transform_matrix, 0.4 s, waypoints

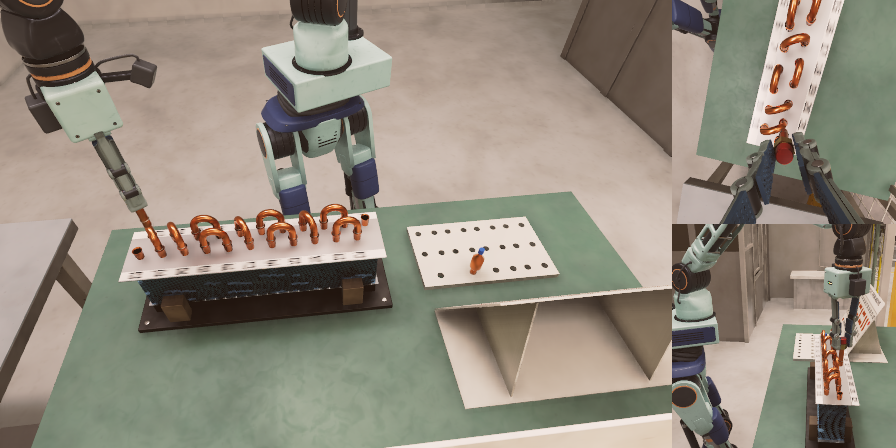R 376 -493 318, 0 1 -100, 99 13 0, 24. Base. Camera 909 -430 713, -60 32 -73, 48 88 -1
matrix: -0.128 0.992 -0.001 0.376 0.992 0.128 0.013 -0.493 0.013 0.001 -1.000 0.318; gripper: 0.024
base: 0.000 0.000 0.000

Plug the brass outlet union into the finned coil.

matrix: -0.128 0.992 -0.007 0.362 0.992 0.128 0.009 -0.528 0.010 -0.006 -1.000 0.280; gripper: 0.023
